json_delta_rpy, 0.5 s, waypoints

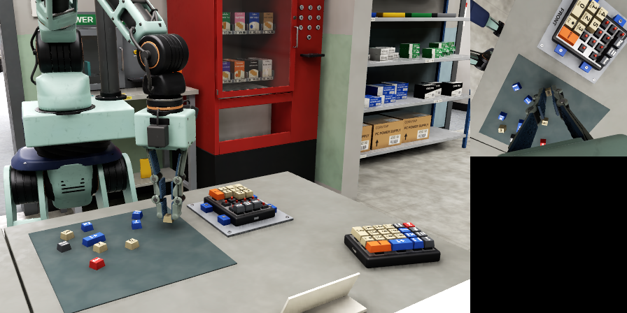R 528 130 40, 0 0 -100, 58 82 0, 15. Camera 1341 -91 385, -88 38 -28, 40 92 0

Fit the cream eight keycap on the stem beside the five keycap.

{"arm": {"position": {"x": 0.4, "y": 43.5, "z": 29.8}, "rotation": {"roll": -0.1, "pitch": 0.2, "yaw": -37.1}, "grip": 0.07}}
